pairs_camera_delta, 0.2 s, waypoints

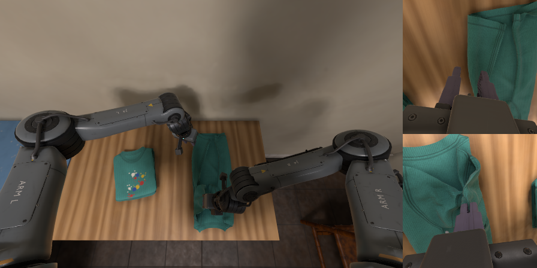R 21 286 660, -36 38 85, -93 -15 -33, 3. L -54 35 745, 14 38 92, 93 26 -25, 30. Base. Head 0 66. Camera 816, 0 -41 -91

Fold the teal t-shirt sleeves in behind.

R: position x=+14 y=+4 z=+9 rotation rx=+0.0 ry=-3.7 rz=+1.6 grip=-2 | L: position x=+0 y=+0 z=+0 | base forward=+0 left=+0 turn_left=+0.0
